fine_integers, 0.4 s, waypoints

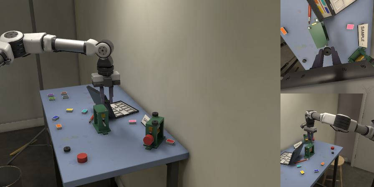R 796 27 146, 0 0 -100, 97 -25 0, 24. Base. Camera 304 -1002 603, 51 79 -35, 84 -54 0
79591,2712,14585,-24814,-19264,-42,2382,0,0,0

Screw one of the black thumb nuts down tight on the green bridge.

79569,2719,14506,-16227,-26891,-20,109,18,-34,1
